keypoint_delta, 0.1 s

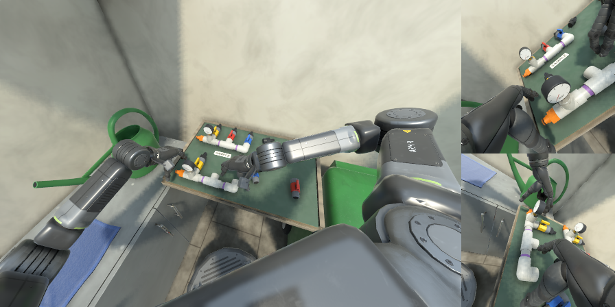R 17 521 307, -1 100 -5, -78 2 62, 96, tips 15 -13 123, 24 104 125, 7 106 126, -10 40 66, -21 39 59. L -226 528 372, 0 100 0, -36 0 -93, 96, tips 15 11 123, 24 -106 124, 6 -104 125, -10 -40 66, -21 -39 60. Base. Head -20 49. Camera 599, 0 76 65, 100 0 0

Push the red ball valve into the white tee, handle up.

Rt500500500i500502500m500500500r500500500l501500499 Lt500500500i500500500m500498500r500500500l500500500
